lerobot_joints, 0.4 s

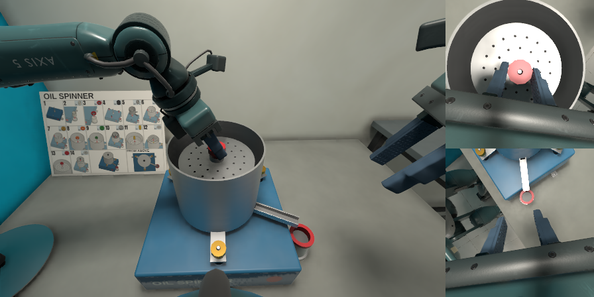R joints 108 77 -63 131 -53 98 -5, 283 -234 323, 13 32 -94, 94 -35 1, 44. L joints 114 32 -92 112 -75 67 17, 409 2 269, 19 -39 -90, -90 -43 0, 36. Torso joints 274. Base. Head -2 38. Camera 115 -3 494, 79 -3 -62, -3 -100 0
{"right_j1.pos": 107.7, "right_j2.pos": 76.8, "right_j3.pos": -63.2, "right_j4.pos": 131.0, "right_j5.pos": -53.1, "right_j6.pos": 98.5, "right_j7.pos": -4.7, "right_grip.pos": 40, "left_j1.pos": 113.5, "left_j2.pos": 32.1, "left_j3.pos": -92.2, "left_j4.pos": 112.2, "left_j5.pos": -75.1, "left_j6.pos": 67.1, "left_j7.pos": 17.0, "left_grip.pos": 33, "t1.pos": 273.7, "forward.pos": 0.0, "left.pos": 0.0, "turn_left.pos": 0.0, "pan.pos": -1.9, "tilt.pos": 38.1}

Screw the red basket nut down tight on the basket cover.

{"right_j1.pos": 107.7, "right_j2.pos": 76.9, "right_j3.pos": -63.1, "right_j4.pos": 131.0, "right_j5.pos": -53.1, "right_j6.pos": 98.5, "right_j7.pos": -4.7, "right_grip.pos": 40, "left_j1.pos": 109.8, "left_j2.pos": 32.5, "left_j3.pos": -89.9, "left_j4.pos": 108.9, "left_j5.pos": -71.3, "left_j6.pos": 68.7, "left_j7.pos": 1.1, "left_grip.pos": 47, "t1.pos": 273.7, "forward.pos": 0.0, "left.pos": 0.0, "turn_left.pos": 0.0, "pan.pos": -1.9, "tilt.pos": 38.1}
